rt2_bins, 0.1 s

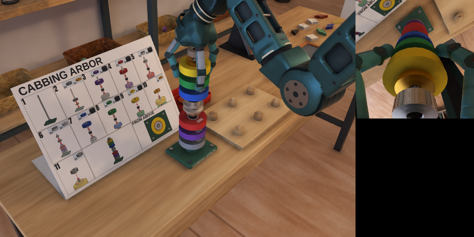R 516 -75 256, 0 0 -100, -94 -35 0, 72, tips 0 -44 152, 38 22 153, -38 22 153. Base. Camera 78 521 694, 50 -61 -61, -77 -64 0

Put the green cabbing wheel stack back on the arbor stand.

0 128 128 131 128 128 125 124 128 127 128 129 128 128 127 129 128 128 128 128
